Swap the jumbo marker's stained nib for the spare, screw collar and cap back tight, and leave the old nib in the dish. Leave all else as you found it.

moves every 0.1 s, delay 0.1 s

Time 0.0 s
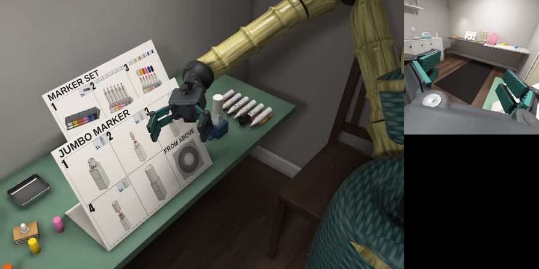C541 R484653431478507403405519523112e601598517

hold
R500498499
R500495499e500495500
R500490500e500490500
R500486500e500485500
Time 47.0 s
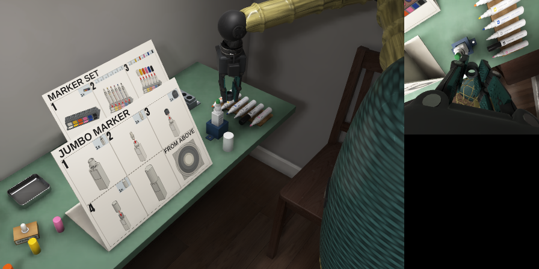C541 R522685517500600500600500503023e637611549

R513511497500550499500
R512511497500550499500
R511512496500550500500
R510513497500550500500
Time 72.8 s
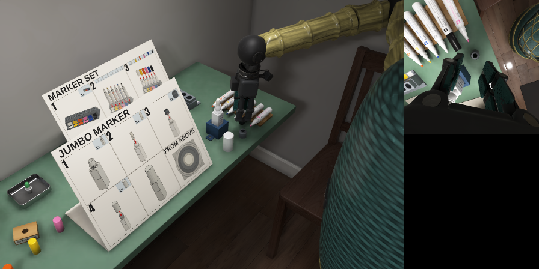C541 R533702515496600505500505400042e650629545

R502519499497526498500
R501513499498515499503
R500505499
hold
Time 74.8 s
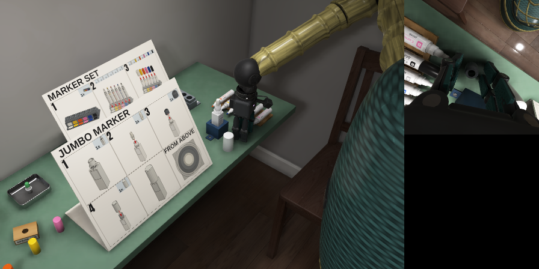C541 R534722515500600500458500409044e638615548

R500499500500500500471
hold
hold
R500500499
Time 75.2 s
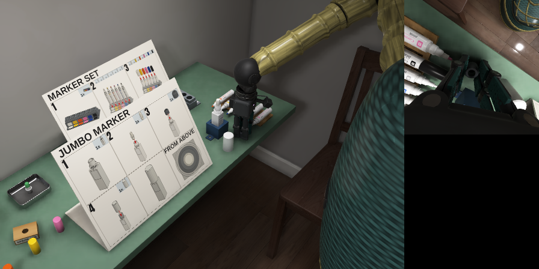C541 R534722515500600500458500409023e638615548

hold
hold
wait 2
R500488499
R500475499
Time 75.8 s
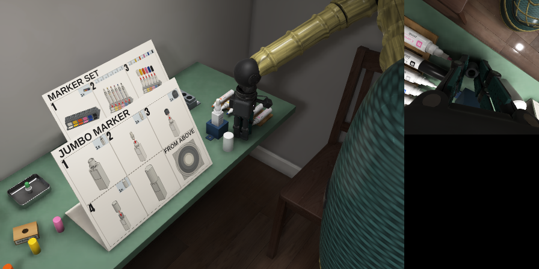C541 R534721515500600500458500409023e638615548

R500466499500496500500
R500463500500488500500
R498467500501473499500
R497474499501458499500
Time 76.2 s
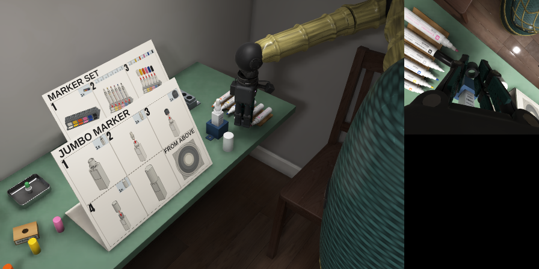C541 R534707515499600500470499405023e648626546

R496478499500451499500
R495480500500449500500
R494481501500448500500
R493483500500449500500
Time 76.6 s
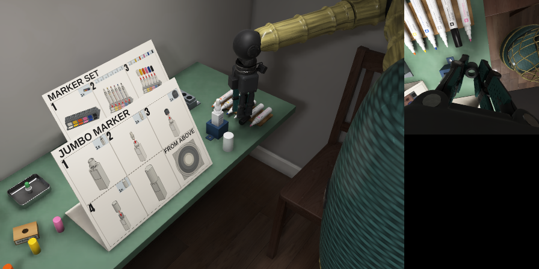C541 R532697515500600500543500410023e647625546

R491484500500449500500
R491484500500448500500
R490485500500448500500
R488486501500449500500
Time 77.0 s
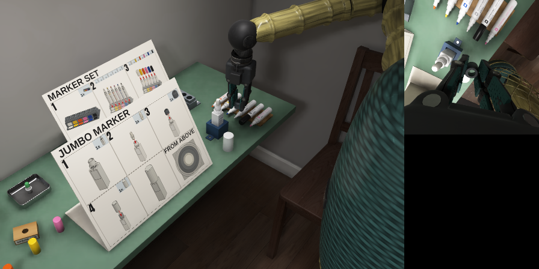C541 R528690515500600500594500466023e644619547

R486487501500449501500
R485487501500449501500
R483488501500449500500
R481491502500451500500
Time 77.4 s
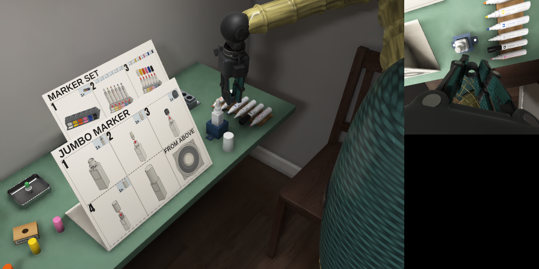C541 R522685516500600500591500542023e637609548

R483496501500460500500
R487500501500472501500
R493501501500485501500
hold
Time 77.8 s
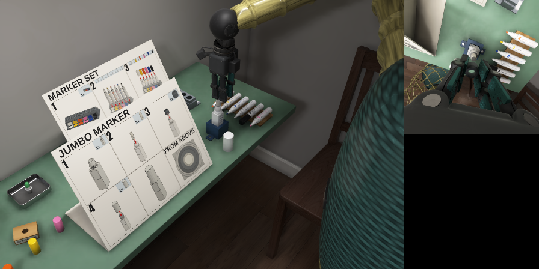C541 R515684517500600500557500582023e628598549

R500500499500499500500
hold
R499500499
R495504503
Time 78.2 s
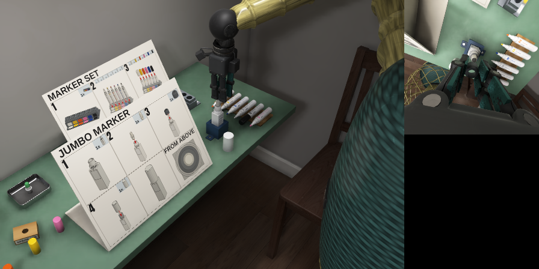C541 R515684517500600500555500583023e628597549

R491509506
R492515505
R496518502
R500516500
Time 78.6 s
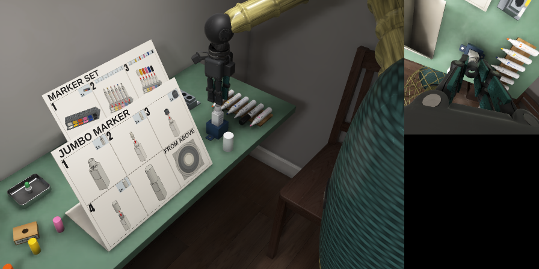C541 R512689519501600500555500583023e623595549

R501513500
R500511500
R500510499
R500506499
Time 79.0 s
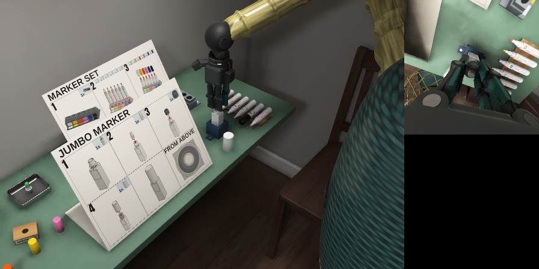C541 R512695519500600500555500583023e621595549

hold
R500501499
hold
R500501499500501501500
R500501499500514501500
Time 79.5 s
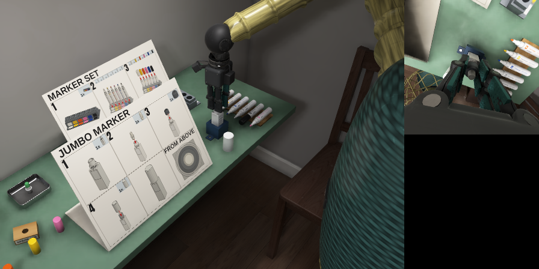C541 R512696519500600500555500583023e620594549

R500501499500530500500
R499501499500541500500e498500500
R499501499500547500500
R500501500499550501500
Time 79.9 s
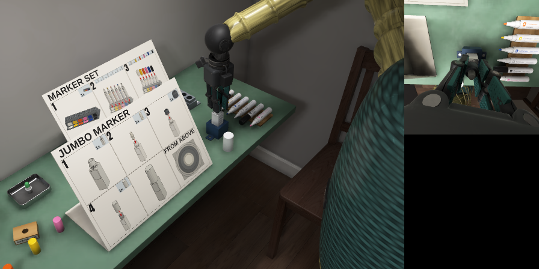C541 R512696519500600501587499549023e620594549

R500501500500551501500e501503500
R500501499500551500500
R499501499500551500500
R500501499500551500500e499501500
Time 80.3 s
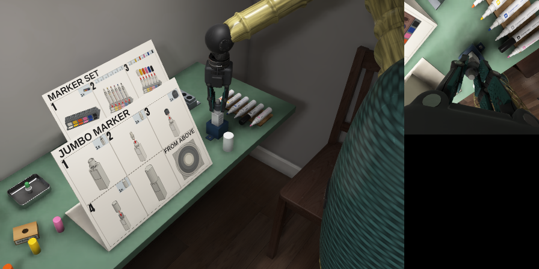C541 R512696519500600500597500475023e620594549

R500501499500551501500
R500501499500551501500
R500501500500551500500e499500500
R499501500500551500500
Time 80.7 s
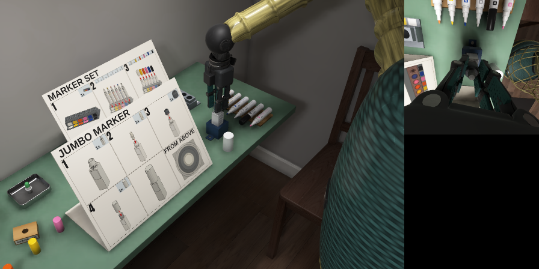C541 R512696519500600500552500415023e620594549

R500500499500551500500e500501500
R500500499500550500500
R500500499500550500500
R500500499500551500500e499500500
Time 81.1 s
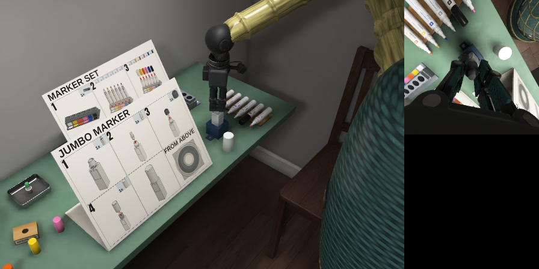C541 R512696519500600500478500402023e620594549

R500500499500551500500
R500500500500550500500e502502501
R500500500499550500500
R500500499499550500500
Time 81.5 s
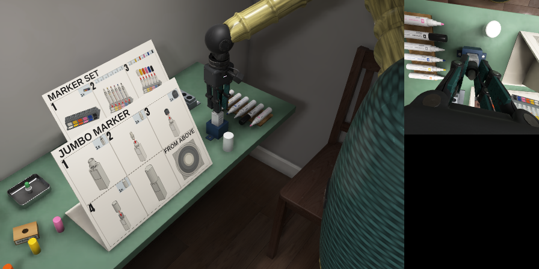C541 R512696519500600500417500445023e620594549

R500500499500550500500
R500500499500545500500e500500500
R500500499500539500513
R500500499500524500500
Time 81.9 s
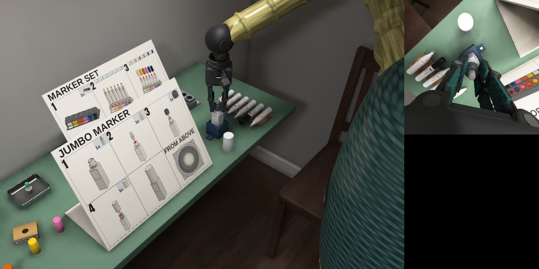C541 R512696519500600500401500512024e620593549

hold
R500499499500501500500
R500499499500498500500
R500500500500486500500e501502500
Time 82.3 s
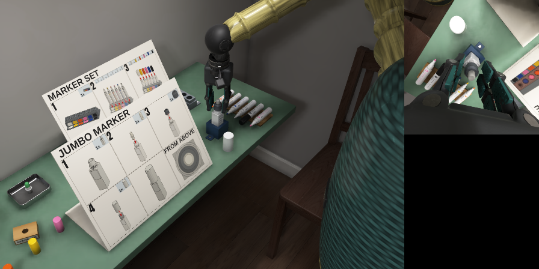C541 R512696519500600500404500526036e619593549

R500500500500471500500
R500499499500459500500e503504501
R500499499500452500500
R500500499500450500500
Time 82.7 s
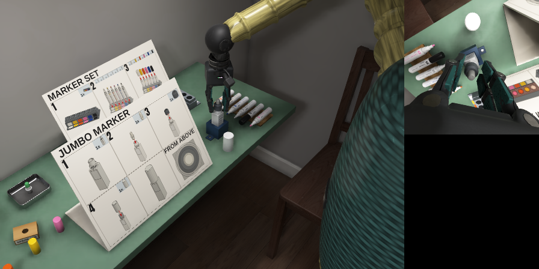C541 R512696519500600500402500478036e620594549

R499499499500450500500e500500500
R500499499500450500500
R500500500500450500500e500501500
R500499500500450500500
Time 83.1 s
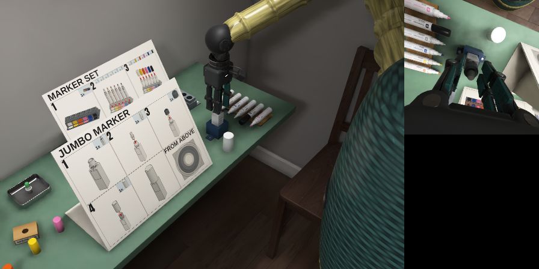C541 R512696519500600500444500417036e620594549

R500499499500450500500e500501500
R500499499501449500500
R500500499501449500500e501502501
R500500499500450500500
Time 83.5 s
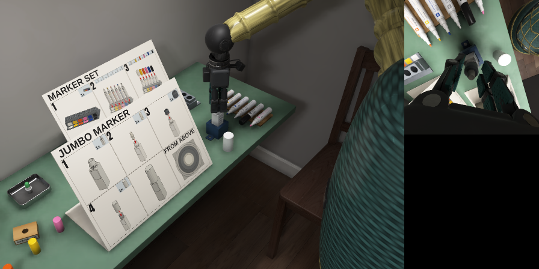C541 R512696519500600500518500402036e620594549

R500500500500450500500
R500499500500450500500e501501500
R500499499500450500500
R500499499500450500500
